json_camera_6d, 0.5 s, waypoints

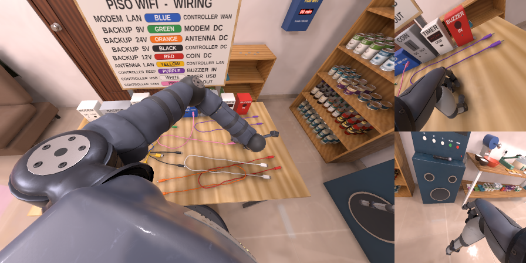R 572 244 392, 16 30 94, 88 38 -27, 72, tips 15 -12 123, 15 106 124, 6 43 74, -10 40 66, -21 39 60. L 241 61 728, 17 54 83, 28 78 -56, 11, tips 17 -29 106, 17 -66 108, 6 -44 74, -10 -41 66, -21 -39 59. Base. Head 33 54. Camera 623, 0 -58 -81
{"right": {"position": [0.572, 0.244, 0.392], "rotation": [0.439, -0.874, 0.208, 0.884, 0.379, -0.273], "gripper": 0.072, "thumb": [0.015, -0.012, 0.123], "index": [0.015, 0.106, 0.124], "middle": [0.006, 0.043, 0.074], "ring": [-0.010, 0.040, 0.066], "little": [-0.021, 0.039, 0.060]}, "left": {"position": [0.241, 0.061, 0.728], "rotation": [0.945, -0.327, 0.023, 0.283, 0.778, -0.561], "gripper": 0.011, "thumb": [0.017, -0.029, 0.106], "index": [0.017, -0.066, 0.108], "middle": [0.006, -0.044, 0.074], "ring": [-0.010, -0.041, 0.066], "little": [-0.021, -0.039, 0.059]}, "base": [0.000, 0.000, 0.000], "head": [0.583, 0.948]}

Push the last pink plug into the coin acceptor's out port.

{"right": {"position": [0.572, 0.244, 0.392], "rotation": [0.439, -0.874, 0.208, 0.884, 0.379, -0.273], "gripper": 0.072, "thumb": [0.015, -0.012, 0.123], "index": [0.016, 0.106, 0.124], "middle": [0.006, 0.043, 0.074], "ring": [-0.010, 0.040, 0.066], "little": [-0.021, 0.039, 0.060]}, "left": {"position": [0.235, 0.047, 0.705], "rotation": [0.945, -0.327, 0.022, 0.283, 0.778, -0.561], "gripper": 0.011, "thumb": [0.017, -0.028, 0.106], "index": [0.017, -0.066, 0.108], "middle": [0.006, -0.044, 0.074], "ring": [-0.010, -0.040, 0.066], "little": [-0.021, -0.039, 0.059]}, "base": [0.000, 0.000, 0.000], "head": [0.583, 0.948]}
